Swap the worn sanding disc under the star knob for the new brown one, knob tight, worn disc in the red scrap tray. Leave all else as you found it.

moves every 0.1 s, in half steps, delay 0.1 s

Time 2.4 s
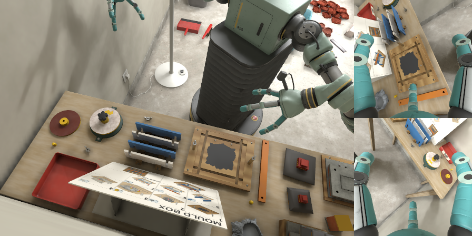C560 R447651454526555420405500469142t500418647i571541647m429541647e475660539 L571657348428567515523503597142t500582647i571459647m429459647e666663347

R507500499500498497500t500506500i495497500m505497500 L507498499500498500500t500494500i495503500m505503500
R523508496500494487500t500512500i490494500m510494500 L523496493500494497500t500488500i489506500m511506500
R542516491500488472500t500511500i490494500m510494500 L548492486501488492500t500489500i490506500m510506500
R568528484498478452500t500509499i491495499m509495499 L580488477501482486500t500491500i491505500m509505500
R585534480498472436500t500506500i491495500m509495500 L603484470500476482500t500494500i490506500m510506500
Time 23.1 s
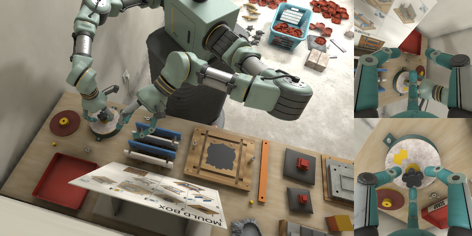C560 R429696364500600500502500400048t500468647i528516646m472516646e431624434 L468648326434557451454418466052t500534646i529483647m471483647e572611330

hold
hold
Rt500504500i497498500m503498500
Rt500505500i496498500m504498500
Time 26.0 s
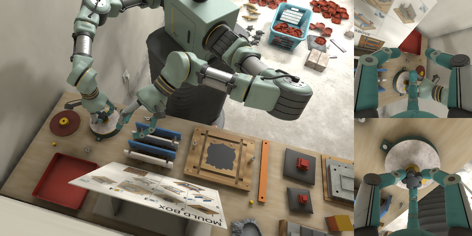C560 R429696364500600500513500599031t500477645i521513646m480512645e431624434 L468648326434557451454418466052t500534646i529483647m471483647e572611330

R501494502499334498500
R501494502499332498500t500517492i478484487m522485487
R503494503498332501500
R503494503498332501500t500512495i485488492m515490492
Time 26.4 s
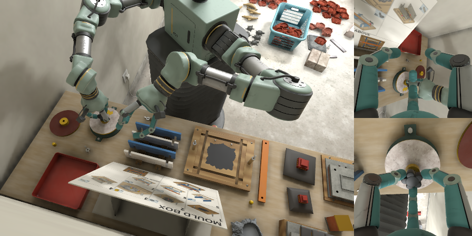C560 R429696364500600500425500566031t500477645i520513645m480512645e431625434 L468648326434558451454418466052t500534646i529483647m471483647e573611330

R503494503500332500500i486489492
R503494503500334500500t500512495
R501496504500334500500
R501496504500342500500
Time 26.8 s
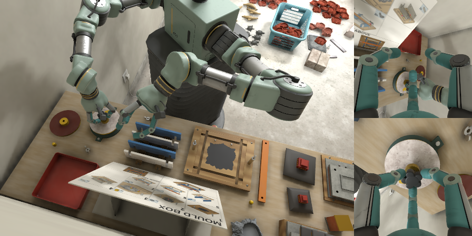C560 R429696364500600500401500486032t500476646i521512646m479511645e431625434 L468648326434558451454418466052t500534646i529483647m471483647e573611330

R501496504500380500500
hold
hold
R500496506500488500500
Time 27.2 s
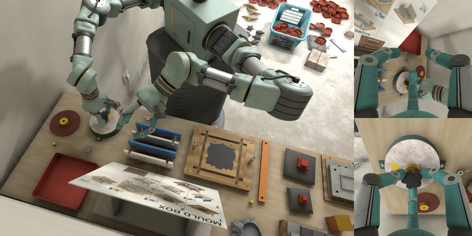C560 R429696364500600500433500426032t500476646i521512646m479511645e431625434 L468648326434557451454418466052t500534646i529483647m471483647e573611330

hold
Rt500514494i483489491m516490492
Rt500516493i481487489m518488490
Rt500513495i484490492m515490493
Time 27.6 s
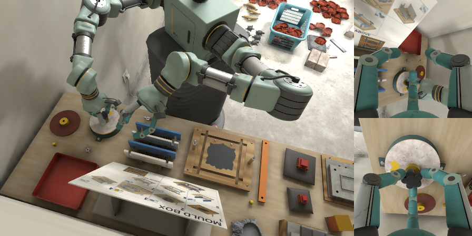C560 R429696364500600500437500422032t500476646i521512646m480512645e431625434 L468648326434557451454418466052t500534646i529483647m471483647e573611330

R500494506500502500500t500504499i494496498m505496498
R501494504500506500500t500499500i501500500m499500500
R501496504500518500500t500498500i502501500m498501500
R501496504500536500500t500497500i502501500m497501500
R501496504500572500500t500496500i503502500m496502500
R501496504500610500500t500495500i503502500m495502500
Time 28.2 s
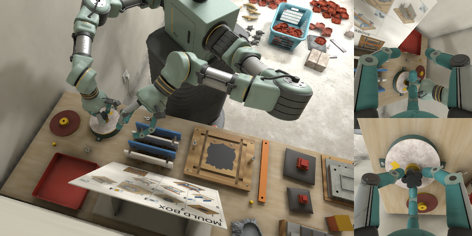C560 R429696364500600500431500427038t500473646i524513646m477513646e431625434 L468648326434557451454418466052t500534646i529483647m471483647e572611330

R501498504498638501500i503502500
R503498503498652501500
R501498504498658501500t500499500m499501500
R501498504500660500500
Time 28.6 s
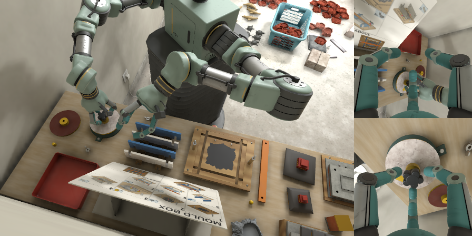C560 R429696364500600500402500480047t500469646i527516646m473515646e431624434 L468648326434557451454418466052t500534646i529483647m471483647e572611330

R501498504500662500500
R500498503500662500500
R501498502500662500500m499500500
R500496503500662500500
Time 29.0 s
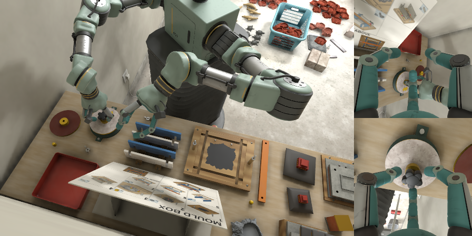C560 R429696364500600500419500559048t500468646i528516646m473516646e431624434 L468648326434557451454418466052t500534646i529483647m471483647e572611330

R501496504500662500500
R501496504498662501500
R501498504498662501500
R503498503498662501500
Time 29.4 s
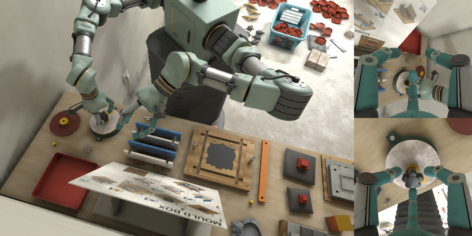C560 R429696364500600500491500600048t500468646i528516646m472516646e431624434 L468648326434557451454418466052t500534646i529483647m471483647e572611330

R501498504500662500500
R501498504500662500500
R501496504500662500500
R501498504500662500500
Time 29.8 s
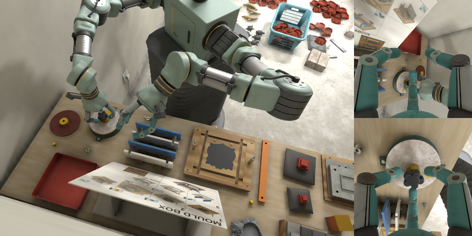C560 R429696364500600500568500573048t500468646i528516646m472516646e431624434 L468648326434557451454418466052t500534646i529483647m471483647e572611330

R501496502500662500500
R501498502500662500500
R500498503500662500500
R501498504500660500500
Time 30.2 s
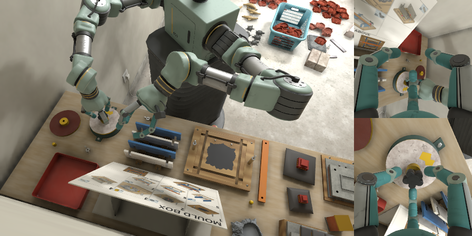C560 R429696364500600500600500498048t500468646i528516646m472516646e431624434 L468648326434557451454418466052t500534646i529483647m471483647e572611330

R501498504500660500500
R501496504500662500500
R501496504500662500500
R501496504500654500500
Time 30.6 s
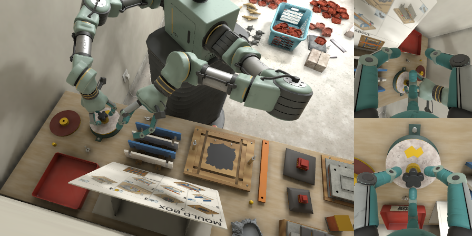C560 R429696364500600500566500425048t500468646i528516646m472516646e431624434 L468648326434557451454418466052t500534646i529483647m471483647e572611330

R501498504500616500500
hold
hold
hold
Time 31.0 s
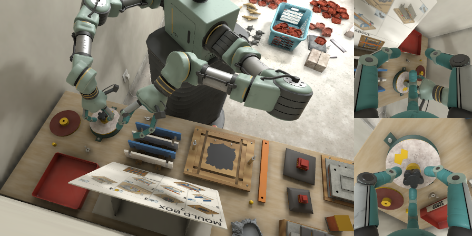C560 R429696364500600500505500400048t500468646i528516646m472516646e431624434 L468648326434557451454418466052t500534646i529483647m471483647e572611330

hold
hold
Rt500503500i497498500m503499500
Rt500504500i496498500m508496500
Ri496498500m505498500
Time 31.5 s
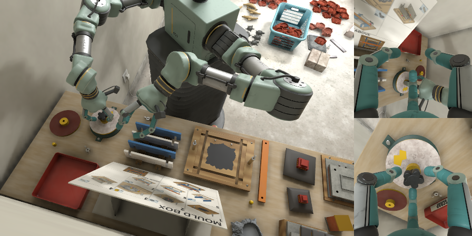C560 R429696364500600500500500400047t500469646i527515646m472516646e431624434 L468648326434557451454418466052t500534646i529483647m471483647e572611330

Rt500504500i496498500m503498500
Rt500504500i496498500m499500500
Rt500504500
Rt500504499i494497498m507496498
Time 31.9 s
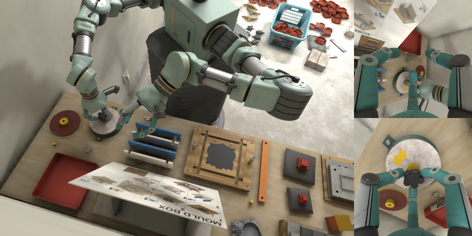C560 R429696364500600500500500400037t500473646i522513646m477513646e431624434 L468648326434557451454418466052t500534646i529483647m471483647e572611330

R501496502t500512495i485492493m517491493
R501496502498492501500t500513494i484491491m518490492
R501496502498452501500t500514494i483490491m517490492
R503496503498406501500t500515494i482490491m518490491
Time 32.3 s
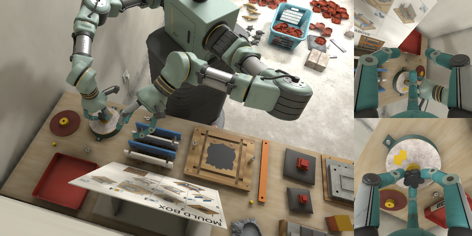C560 R429696364500600500502500400032t500475646i519511645m479511646e431624434 L468648326434558451454418466052t500534646i529483647m471483647e572611330

R501496502500368500500t500516492i481489489m521490489
R501496502500348500500t500518492i480488488m523489488
R503496503500338500500t500517492
R503494503500334500500t500518492i478486487m524488487
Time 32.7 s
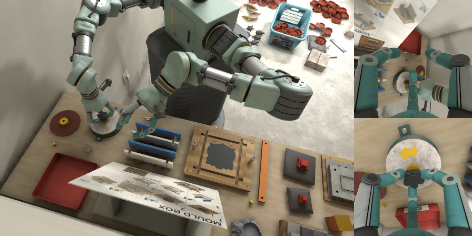C560 R429696364500600500553500415031t500476646i519511645m479511645e431624434 L468648326434557451454418466052t500534646i529483647m471483647e573611330

R501496504500334500500i479486487m524489487
R501496504500334500500
R501496504500334500500m523489487
R501496504500334500500
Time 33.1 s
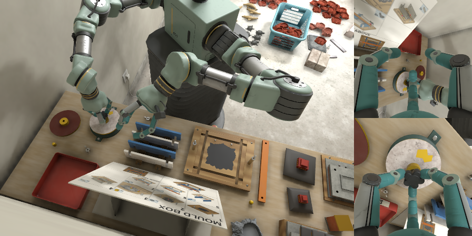C560 R429696364500600500599500484031t500476646i519511645m479511645e431624434 L468648326434558451454418466052t500534646i529483647m471483647e573611330

R501496504500334500500
R501496504500334500500
R500494506500334500500
R500494506500334500500
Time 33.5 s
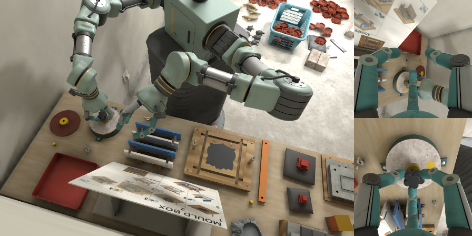C560 R430696364500600500569500573031t500476646i519511645m479511645e431624434 L468648326434557451454418466052t500534646i529483647m471483647e573611330

R498496504500334500500
R498496504500334500500i480486488m523489488
R498496504500334500500
R498494504498334501500
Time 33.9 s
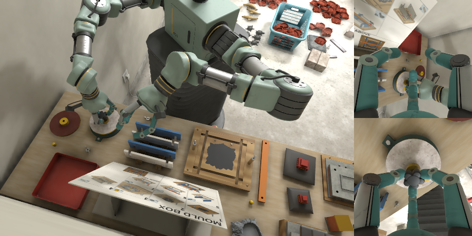C560 R430696364500600500501500600031t500476646i519511645m479511645e431625434 L468648326434557451454418466052t500534646i529483647m471483647e572611330

R497494503498334501500
R497494503498334501500
R497496503500334500500
R498496501500334500500
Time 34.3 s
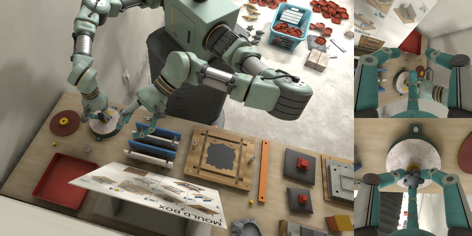C560 R430696364500600500418500557031t500476646i519511645m479511645e431624434 L468648326434557451454418466052t500534646i529483647m471483647e572611330

R498496501500334500500
R498496501500334500500
R498496501500332500500
R498496501499340498500
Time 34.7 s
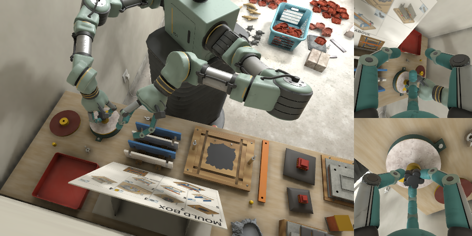C560 R430696364500600500403500475031t500476646i519511645m479511645e431625434 L468648326434557451454418466052t500534646i529483647m471483647e572611330

R500496500499380498500
hold
R501496502498468501500
hold
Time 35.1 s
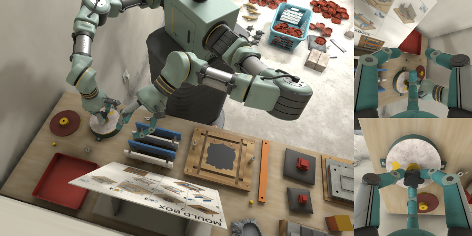C560 R429696364501600500433501426031t500475646i519511645m479511645e431625434 L468648326434557451454418466052t500534646i529483647m471483647e572611330

Rt500518492i481486488m523490488
hold
Rt500513495i485489492m518492492
R501496502500502500500t500505499i495496498m506497498
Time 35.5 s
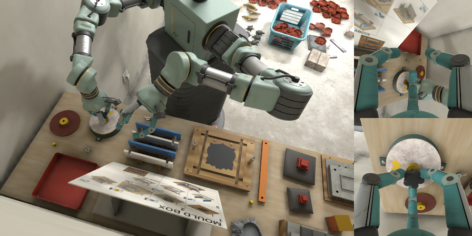C560 R429696364500600500437500422031t500475646i520510645m479511645e431624434 L468648326434557451454418466052t500534646i529483647m471483647e573611330

R501496502500506500500t500499500i500501500m499500500
R501496502500518500500t500498500i501501500m498501500
R501496502499536498500t500498500i502502500m498501500
R501496502499572498500t500497500i503502500m497502500
R501498502500608500500t500495499i506504500m496503500
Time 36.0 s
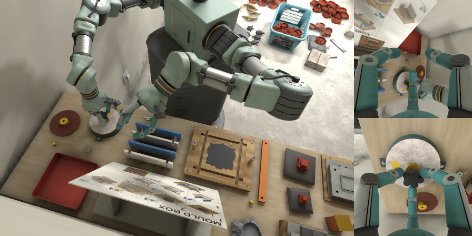C560 R429696364500600500432500427037t500472646i522511646m476512646e431624434 L468648326434557451454418466052t500534646i529483647m471483647e573611330

R501498504500634500500t500495499
R501498504500648500500t500498500m498502500
R501498504498654501500i502502501
R501496504498656501500m499501501
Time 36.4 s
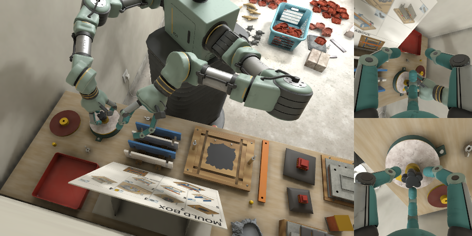C560 R429696364500600500402500479047t500467646i527515646m473515646e431625434 L468648326434557451454418466052t500534646i529483647m471483647e573611330

R501496504500658500500
R501496504500658500500
R500498503500658500500
R500498503500658500500
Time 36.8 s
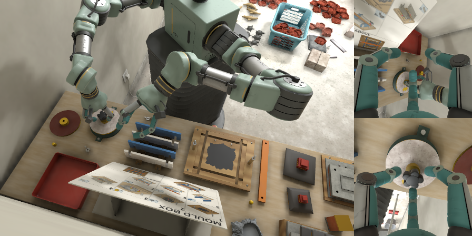C560 R429696364500600500412500548049t500467646i528516647m472516647e431624434 L468648326434557451454418466052t500534646i529483647m471483647e572611330

R501498504500658500500
R501498504500656500500
R503498503500656500500
R503498503500656500500
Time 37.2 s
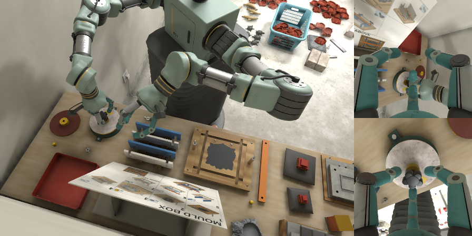C560 R429696364500600500485500599049t500467646i528516647m472516647e431624434 L468648326434557451454418466052t500534646i529483647m471483647e572611330

R503498503500658500500
R501498504500658500500
R500496503500658500500
R500496503500658500500
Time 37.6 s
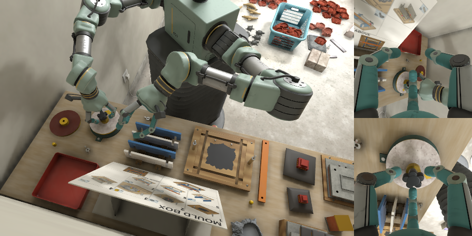C560 R430696364500600500553500585049t500467646i528516647m472516647e431625434 L468648326434557451454418466052t500534646i529483647m471483647e572611330

R500496503500658500500
R501498504500658500500
R501498504500656500500
R501498504500656500500e508498494
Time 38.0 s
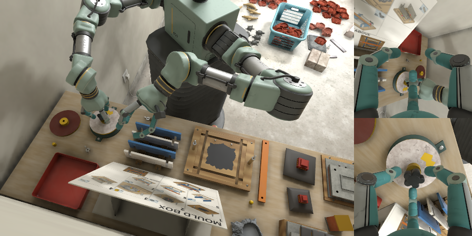C560 R429696364500600500600500509049t500467646i528516647m472516647e431624434 L468648326434557451454418466052t500534646i529483647m471483647e572611330

R501496504500658500500
R501496504500658500500
R503496503500658500500
R500498503500650500500
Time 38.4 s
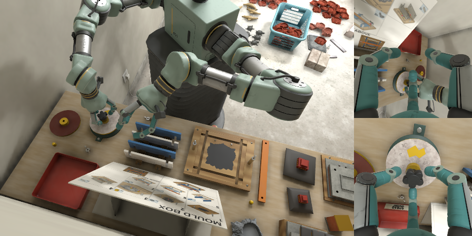C560 R429696364500600500575500434049t500467646i528516647m472516647e431623434 L468648326434557451454418466052t500534646i529483647m471483647e573611330

R500498503500612500500
R500498503500568500500
hold
hold
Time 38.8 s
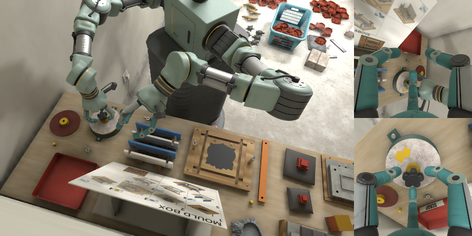C560 R429696364500600500519500402049t500467646i528516647m472516647e431623434 L468648326434557451454418466052t500534646i529483647m471483647e573611330

hold
hold
Rt500503501i496498500m505498500
Rt500509501i495497500m505497500
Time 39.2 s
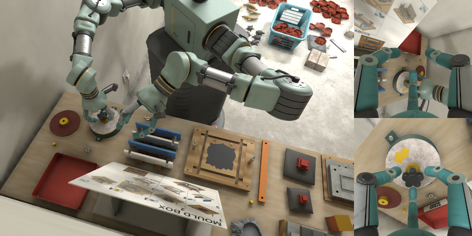C560 R429696364500600500514500401049t500467646i528516647m472516647e431623434 L468648326434557451454418466052t500534646i529483647m471483647e572611330

Rt500505500m505497500
Rt500506500i495497500m505497500
Rt500507497i493496497m507496497
Rt500517493i481489491m518490491
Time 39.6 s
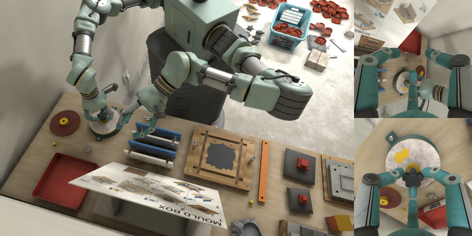C560 R429696364500600500514500401037t500473647i524514647m478512647e431623434 L468648326434557451454418466052t500534646i529483647m471483647e572611330

R500496503500492500500t500518492i479488489m519489490
R500496503500454500500m517490491
R500494503498408501500t500518492i479488489m517490490
R500494503498370501500i480487489
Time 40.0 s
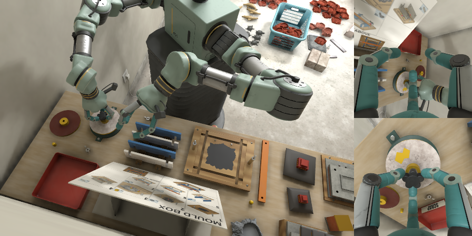C560 R430696364500600500524500403032t500475646i522513646m481510645e432623434 L468648326434557451454418466052t500534646i529483647m471483647e572611330

R500494503498350501500t500517493i481488490m516491491
R500494503500342500500
R500494503500340500500
R500494503500338500500t500516493i482488490m515491492
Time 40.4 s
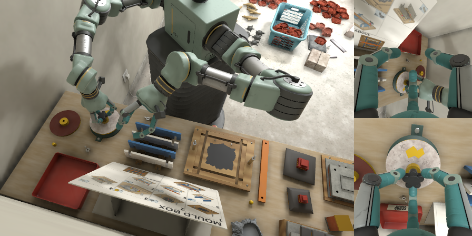C560 R429696364500600500584500446032t500475646i522513646m481511645e431623434 L468648326434558451454418466052t500534646i529483647m471483647e572611330

R501496502500338500500
R501496502500338500500
R501494502500338500500
R500494503500338500500
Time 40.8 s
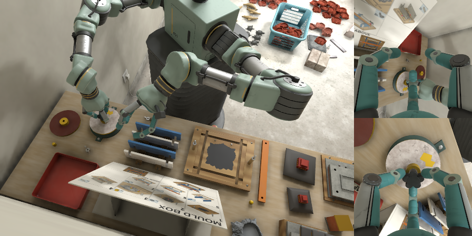C560 R429696364500600500597500526032t500475646i522513646m481511645e431624434 L468648326434557451454418466052t500534646i529483647m471483647e573611330

R500494503499338498500
R500494503499338498500
R501494504499338498500i483487491
R501494504498338501500t500510496i489489494m510494495
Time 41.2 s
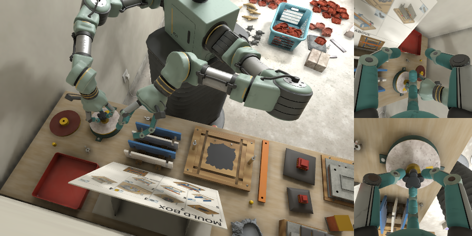C560 R429696364500600500554500584032t500475646i521514646m481511645e431624434 L468648326434557451454418466052t500534646i529483647m471483647e573611330

R501494504498338501500
R501494504498338501500t500511496m511494495
R500496503500338500500i488489494
R500496503500338500500
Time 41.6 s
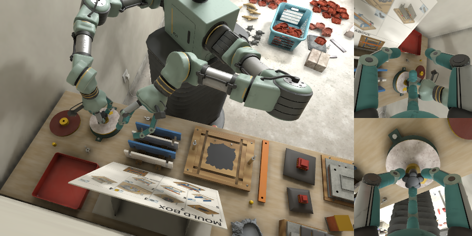C560 R429696364500600500474500596032t500475646i522513646m481511645e431624434 L468648326434557451454418466052t500534646i529483647m471483647e573611330

R500496503500338500500
R500496503500338500500
R500496503500338500500t500514495i487489493m513493494
R501496504500338500500t500515494i485488492m515493493
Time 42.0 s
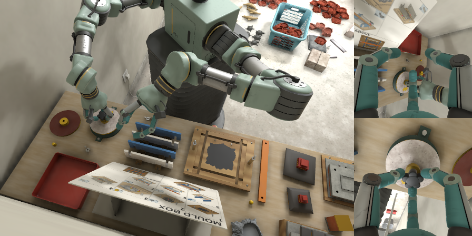C560 R429696364500600500411500545032t500475647i521513646m480510645e431624434 L468648326434557451454418466052t500534646i529483647m471483647e573611330

R501496504500338500500t500517493i484487491m517492492
R501496504500338500500m516492492
R500496503500346500500t500514494i487489493m513494494
R500496503500386500500t500511496i490491495m509496496
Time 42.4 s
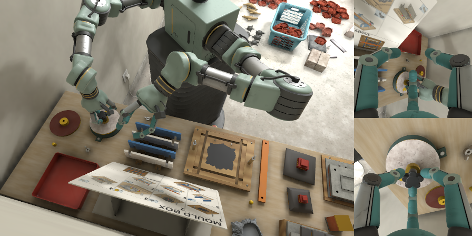C560 R430696364500600500407500463032t500475647i522512646m481510645e431624434 L468648326434557451454418466052t500534646i529483647m471483647e572611330

R500496503500432500500t500513495i488490494m511495495
Rt500514494i486489493m513494494
Rt500516493i484488491m514492493
hold
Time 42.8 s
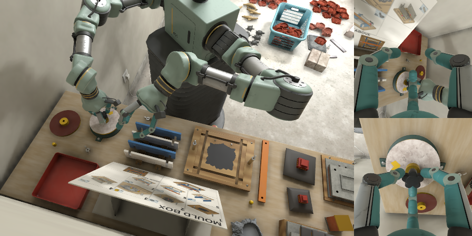C560 R430696364500600500435500424032t500474647i522512646m481510645e431624434 L468648326434557451454418466052t500534646i529483647m471483647e572611330

hold
Rt500512495i488491494m511494495
R500496503498506501500t500504499i496497499m504498499
R501496504498518501500t500499500i501500500m499500500
R501496504498536501500t500498500i502501500m498501500
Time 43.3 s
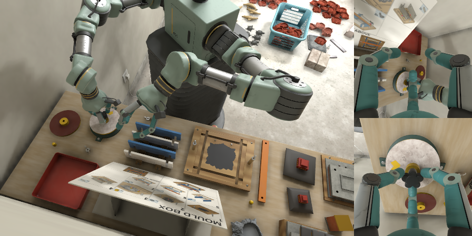C560 R429696364500600500436500423033t500474647i522512646m481510645e431624434 L468648326434557451454418466052t500534646i529483647m471483647e572611330

R501496504500570500500t500497500i502502500m497502500
R501496504500606500500t500497500i503502500m496502500
R501498504499634498500t500496500i504503500m493504501
R501498504499648498500i503502500
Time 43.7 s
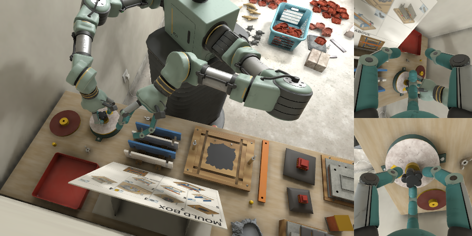C560 R429695364500600500412500452041t500469647i526514647m477513646e431624434 L468648326434558451454418466052t500534646i529483647m471483647e572611330

R501498504500652500500
R501498504500654500500i500501500
R501498504500656500500i500501500m499501500
R503498503500656500500
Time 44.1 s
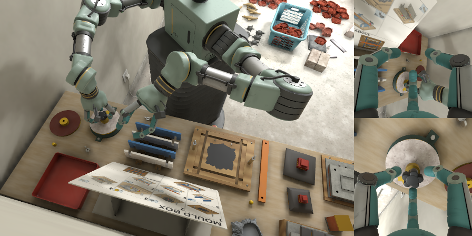C560 R429695364500600500402500518048t500467647i528516647m472516647e431624434 L468648326434557451454418466052t500534646i529483647m471483647e572611330

R501496504500656500500
R501496504500656500500
R501496504500656500500
R500498503498656501500
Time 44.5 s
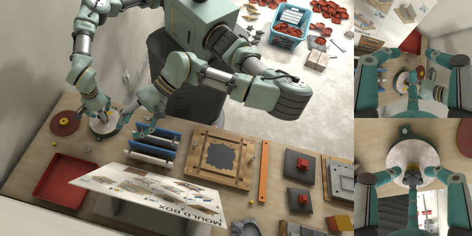C560 R429695364500600500454500589049t500467647i528516647m472516647e431624434 L468648326434557451454418466052t500534646i529483647m471483647e573611330

R501498502498656501500
R501498502500656500500
R501496504500656500500
R501496504500656500500
